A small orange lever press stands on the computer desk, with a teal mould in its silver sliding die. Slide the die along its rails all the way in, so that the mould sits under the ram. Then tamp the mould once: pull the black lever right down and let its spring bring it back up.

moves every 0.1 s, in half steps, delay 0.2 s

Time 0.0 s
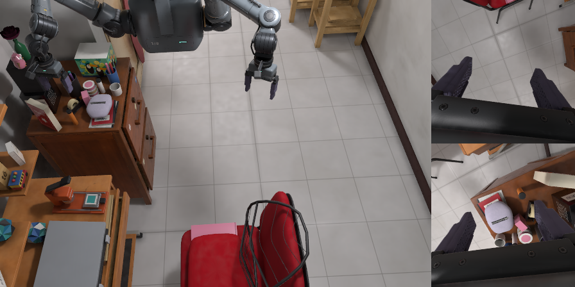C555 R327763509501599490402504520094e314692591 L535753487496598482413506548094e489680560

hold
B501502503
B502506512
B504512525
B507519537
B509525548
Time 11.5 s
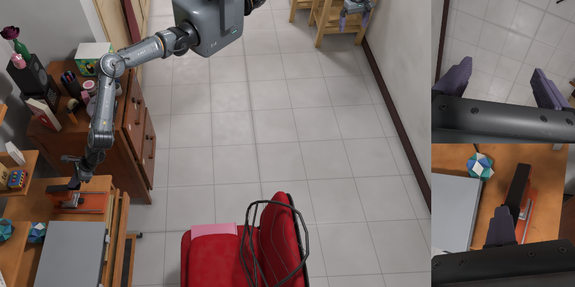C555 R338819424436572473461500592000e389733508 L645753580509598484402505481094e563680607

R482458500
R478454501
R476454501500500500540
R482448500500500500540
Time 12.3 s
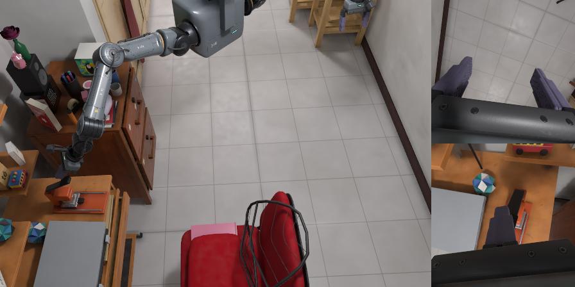C555 R332799425436572472461500592003e390723511 L645753580509598484402506481094e563680607

R575478546502480498540
R575486546501482496540
R566488539501486496540
R548492528502490498500
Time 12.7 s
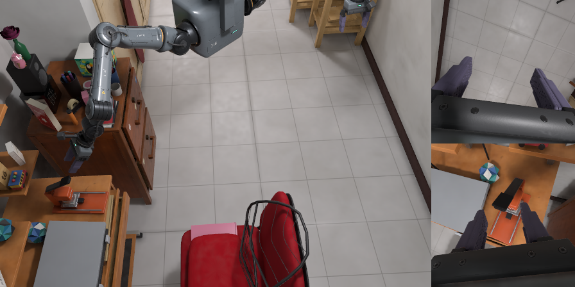C555 R347792433441573465449500586061e389709522 L645753580509598484402506481094e563680607

R531494518502492500500
R515498508
hold
hold
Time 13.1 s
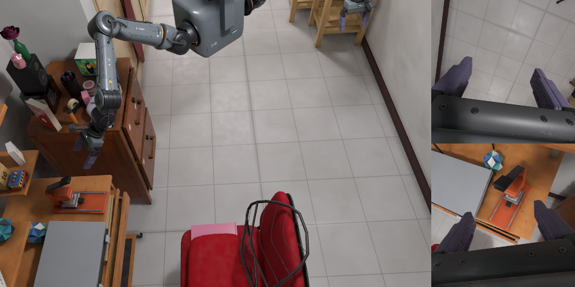C555 R356790439445574462443500582094e388703530 L645753580509598484402506481094e563680607

hold
R502500500
hold
hold
hold
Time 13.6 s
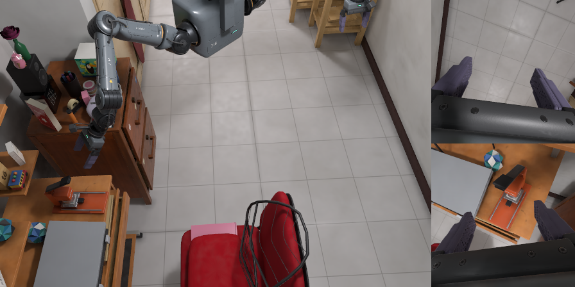C555 R356790439445574462443500582094e388703530 L645753580509598484402506481094e563680607

hold
hold
hold
hold
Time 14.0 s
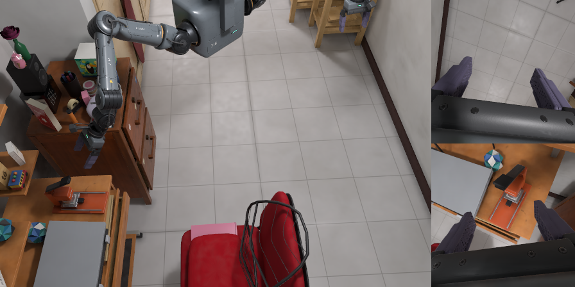C555 R356790439445574462443500582094e388703530 L645753580509598484402506481094e563680607

hold
hold
hold
hold
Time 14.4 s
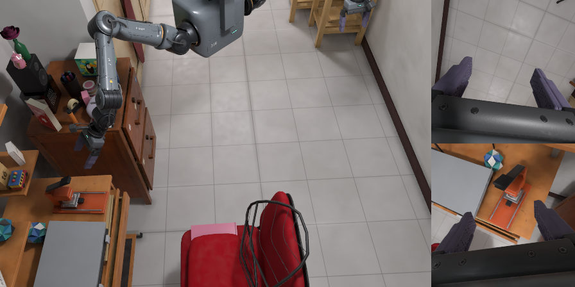C555 R356790439445574462443500582094e388703530 L645753580509598484402506481094e563680607

done
